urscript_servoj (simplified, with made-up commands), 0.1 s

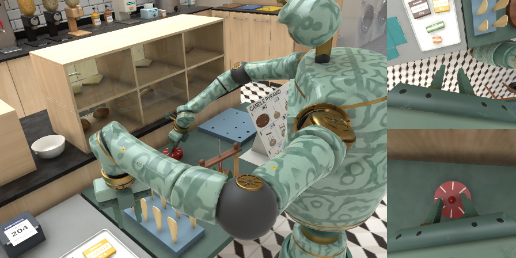R joints 82 33 -115 60 -120 46 -136, 633 -321 46, 41 -8 -91, -20 -98 0, 43. L joints 118 70 -108 98 134 -107 6, 460 405 323, 5 -7 -100, -82 -58 0, 30. Torso joints 370. Base. Camera 129 901 853, 27 -84 -48, -96 -27 -7
right: servoj([1.4253, 0.5735, -2.0039, 1.0388, -2.0928, 0.7961, -2.3804])
right: rq_move(155)
left: servoj([2.0603, 1.2232, -1.8762, 1.7159, 2.3420, -1.8673, 0.1131])
left: rq_move(185)
set_torso([0.370])
set_base([0.000, 0.000, 0.0000])

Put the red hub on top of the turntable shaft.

right: servoj([1.4242, 0.5734, -2.0061, 1.0425, -2.1044, 0.7923, -2.3670])
right: rq_move(230)
set_base([0.000, 0.000, 0.0005])
